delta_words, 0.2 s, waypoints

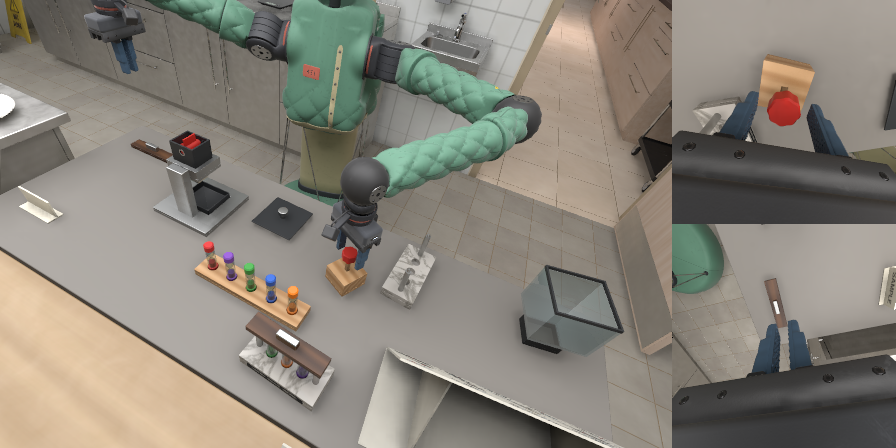R -479 386 885, 0 100 0, -45 0 -89, 12. L 100 585 495, 2 100 1, -58 1 81, 59. Base. Camera 687, 8 70 71, 99 -12 0

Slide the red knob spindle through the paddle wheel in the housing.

R right 0 tipaway 0 L right 0 close 59 B499500500
